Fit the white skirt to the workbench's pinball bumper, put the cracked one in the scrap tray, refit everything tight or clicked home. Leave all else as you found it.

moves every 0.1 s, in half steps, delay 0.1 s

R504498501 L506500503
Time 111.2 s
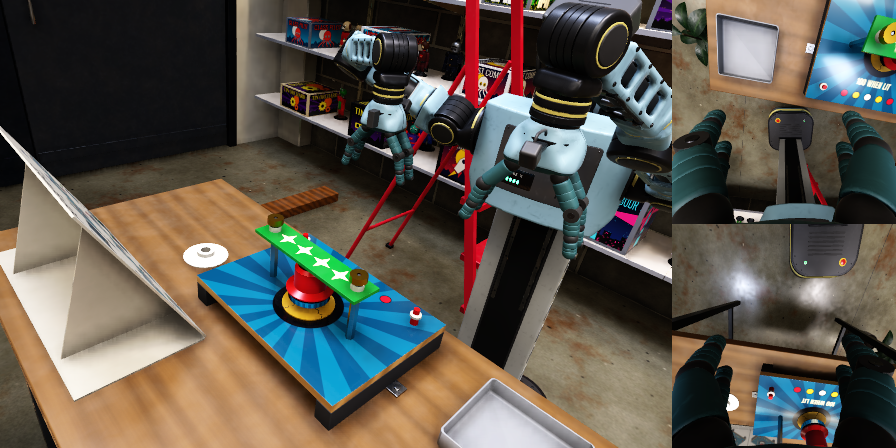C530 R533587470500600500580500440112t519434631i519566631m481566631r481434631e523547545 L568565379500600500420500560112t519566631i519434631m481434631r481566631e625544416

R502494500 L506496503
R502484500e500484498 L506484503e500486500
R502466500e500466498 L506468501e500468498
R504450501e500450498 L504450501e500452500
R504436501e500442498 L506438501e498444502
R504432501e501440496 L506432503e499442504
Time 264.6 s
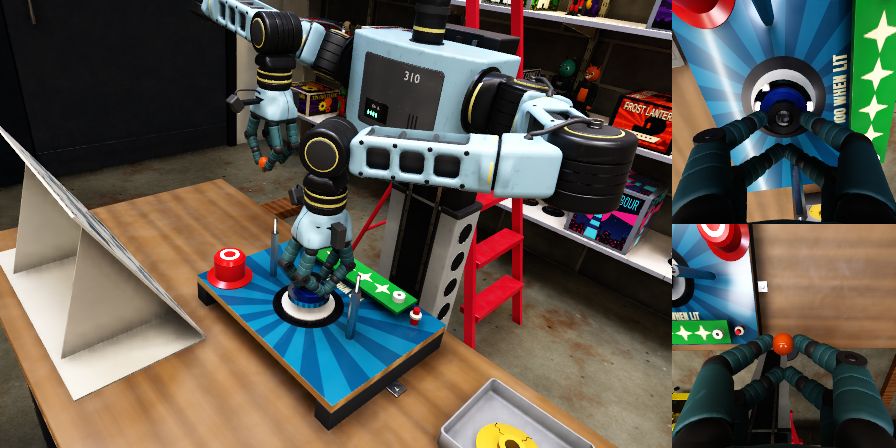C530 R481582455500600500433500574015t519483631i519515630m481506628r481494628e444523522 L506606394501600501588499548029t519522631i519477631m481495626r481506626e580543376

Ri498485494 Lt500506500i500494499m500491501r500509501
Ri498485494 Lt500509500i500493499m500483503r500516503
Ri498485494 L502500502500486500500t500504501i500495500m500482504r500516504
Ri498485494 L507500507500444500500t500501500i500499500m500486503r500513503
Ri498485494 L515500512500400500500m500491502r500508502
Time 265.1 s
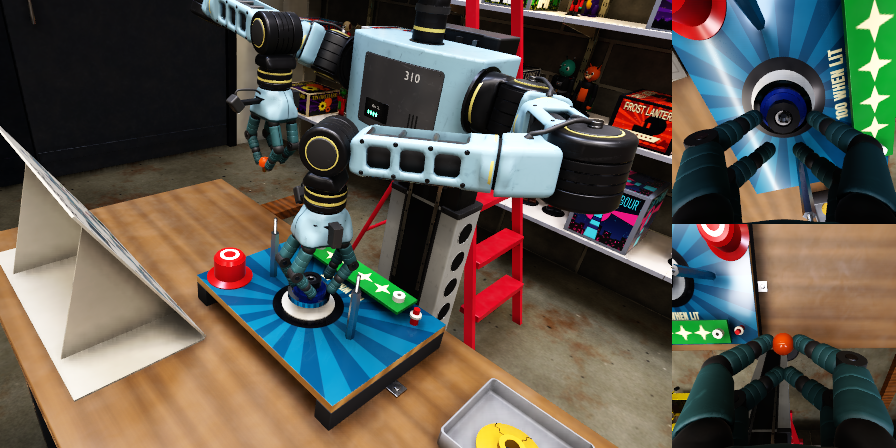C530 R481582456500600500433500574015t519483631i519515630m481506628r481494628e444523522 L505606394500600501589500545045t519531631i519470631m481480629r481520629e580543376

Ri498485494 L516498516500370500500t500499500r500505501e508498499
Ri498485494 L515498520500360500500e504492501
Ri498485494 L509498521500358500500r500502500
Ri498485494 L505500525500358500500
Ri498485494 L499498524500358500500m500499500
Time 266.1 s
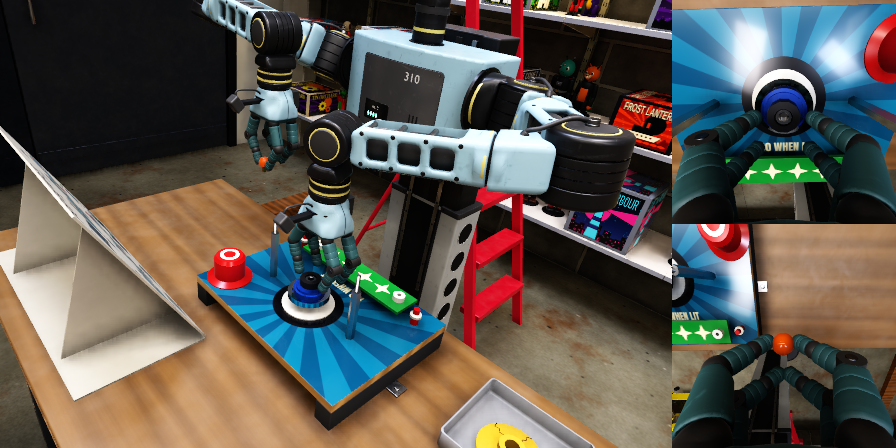C530 R481582455500600500433500574015t519483631i519515630m481506628r481494628e444523522 L506606402500600500427500568043t519529631i519470631m481471631r481529631e578542376

Ri498485494 L479500507500358500500
Ri498485494 L479498503500358500500
Ri498485494 L480498497500358500500
Ri498485494 L481498493500356500500e483494504
Ri498485494 L483500490500358500500
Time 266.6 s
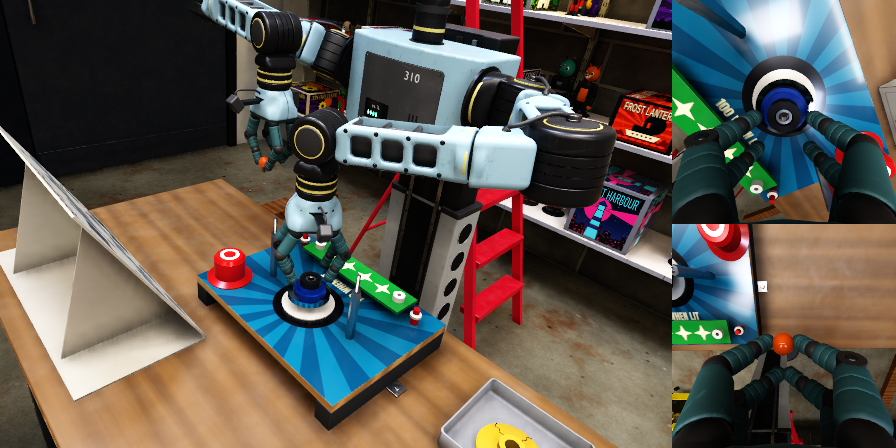C530 R481582456500600500433500574015t519483631i519515630m481506628r481494628e444523522 L502606403500600500404500470043t519529631i519470631m481471631r481529631e573542377

Ri498485494 L486498486500358500500
Ri498485494 L490498483498358500500
Ri498485494 L495498479498358500500
Ri498485494 L499500478498358502500
Ri498485494 L503500478500358502500e506496499
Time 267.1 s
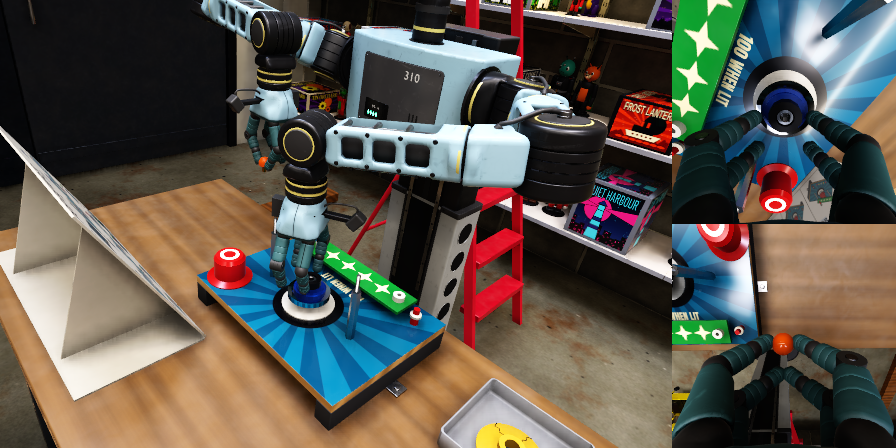C530 R481582456500600500433500574015t519483631i519515630m481506628r481494628e444523522 L499606399501600500479500402043t519529631i519471631m481471631r481529631e571541378

Ri498485494 L509498481500358502500
Ri498485494 L510498483500372500500t500492500i500508500m500508500r500492500
Ri498485494 L510498489500414500500t500488500i500512500m500512500r500488500
Ri498485494 L505500497500458500500t500489500i500512500m500512500r500488500
Ri498485494 Lt500497499i500505499m500504499r500495499
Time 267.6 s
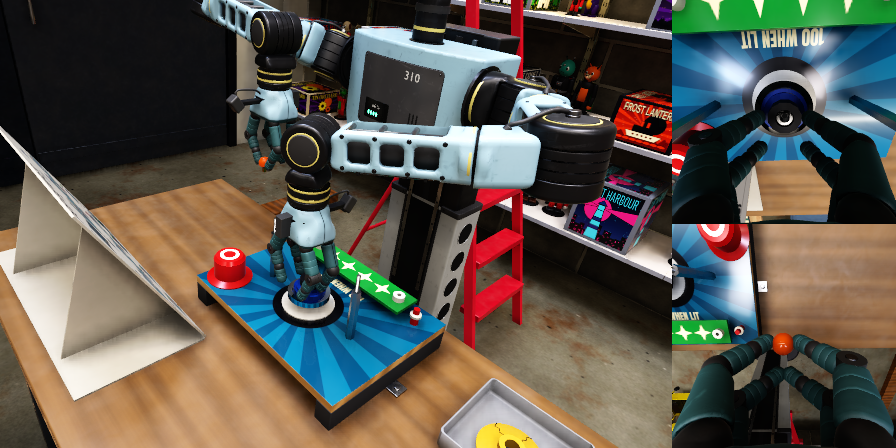C530 R481582456500600500433500574015t519483631i519515630m481506628r481494628e444523522 L500606395500600500568500427031t519523631i519476631m481476631r481524631e574541377

Ri498485494 Lt500489495i500517493m500513494r500486494
Ri498485494 L502500502500500500500t500481491i500528486m500523488r500477488
Ri498485494 Lt500478491i500531485m500525487r500476487
Ri498485494 Lt500476490i500533484m500519490r500482490
Ri498485494 L499498504500514500500m500515492r500485492
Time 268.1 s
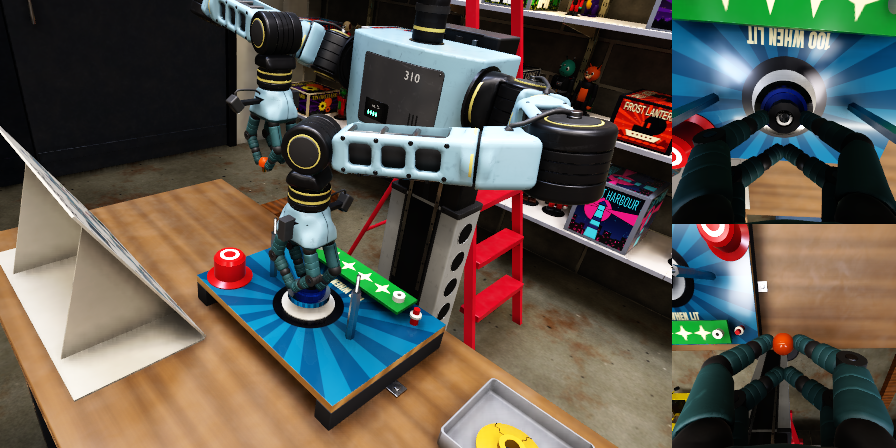C530 R481582455500600500433500574015t519483631i519515630m481506628r481494628e444523522 L500606395500600500572500431027t518521630i519479630m481494625r481505625e574541377

Ri498485494 L497498510500556500500
Ri498485494 L492498517500600500500
Ri498485494 L493498521500630500500
Ri499485494 L497498524500640500500e485496504
Ri499485494 L500498526500642500500
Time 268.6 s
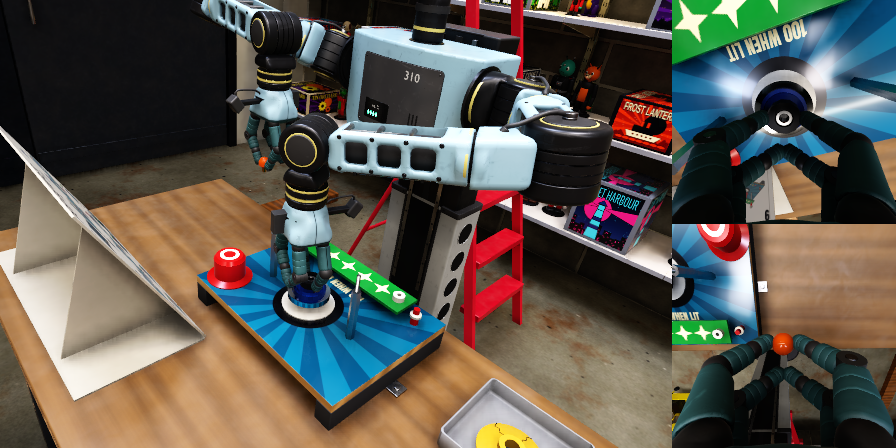C530 R481582455500600500433500574015t519483631i519515630m481506628r481494628e444523522 L499606396500600500533500406027t518521630i519479631m481494625r481505625e573542377

Ri499485494 L505498525500642500500
Ri499485494 L511498524500642500500
Ri499485494 L515498522500642500500
Ri499485494 L518498519500642500500
Ri499485494 L520498515500642500500
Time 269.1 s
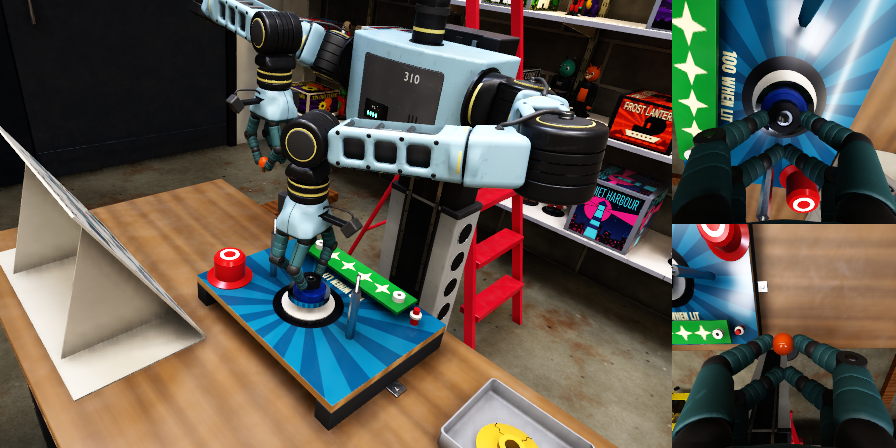C530 R481582455500600500433500574015t519483631i519515630m481506628r481494628e444523522 L500606401500600500434500425027t518521630i519479631m481494625r481505625e572542377

Ri499485494 L523498509500642500500e517496496
Ri499485494 L524498505500642500500
Ri499485494 L524498501500642500500
Ri499485494 L523498495500642500500
Ri499485494 L521498491500642500500
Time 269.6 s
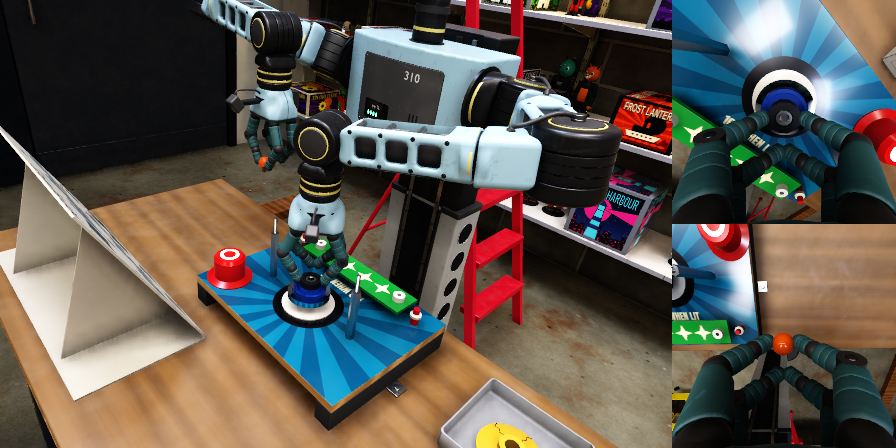C530 R481582455500600500433500574015t519483631i519515630m481506628r481494628e444523522 L504606403500600500402500520027t518521630i519479631m481494625r481505625e576542377

Ri499485494 L520498487500642500500
Ri499485494 L516498484500642500500e516498498
Ri499485494 L511498481500642500500
Ri499485494 L507498481500644500500
Ri499485494 L503498480500644500500
